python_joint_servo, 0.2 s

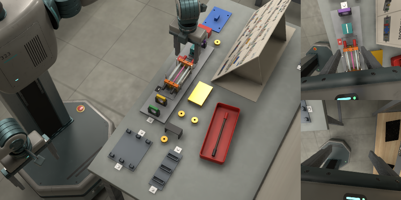R joints 97 50 -81 133 -77 98 -96, 436 -221 1025, 0 0 -100, 0 -100 0, 128. L joints 87 80 -81 119 92 -95 -39, 460 471 966, 1 0 -100, 98 21 1, 70. Torso joints 677. Base. Camera 1054 -259 2198, -39 34 -86, 72 69 -5
right.servo_j([1.690, 0.879, -1.409, 2.320, -1.342, 1.703, -1.678])
right.gripper.move(0.128)
left.servo_j([1.525, 1.400, -1.417, 2.085, 1.609, -1.663, -0.677])
left.gripper.move(0.070)
torso.move(0.677)
base.move(0.000, 0.000, 0.000)

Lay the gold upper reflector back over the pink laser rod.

right.servo_j([1.686, 0.879, -1.408, 2.319, -1.345, 1.704, -1.680])
left.servo_j([1.561, 1.328, -1.450, 2.030, 1.612, -1.669, -0.660])
